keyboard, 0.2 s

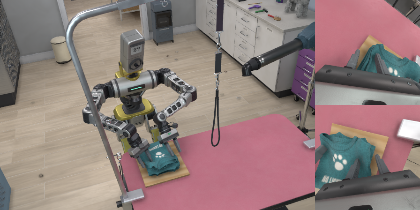R -152 1209 1206, 36 91 -22, -69 10 -71, 45. L 6 1208 1274, 37 71 -59, -78 -10 -61, 45. Base. Camera 2189, -4 57 82, 100 8 0

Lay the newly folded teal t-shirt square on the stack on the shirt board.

R> a1 r8 L> d9 w3
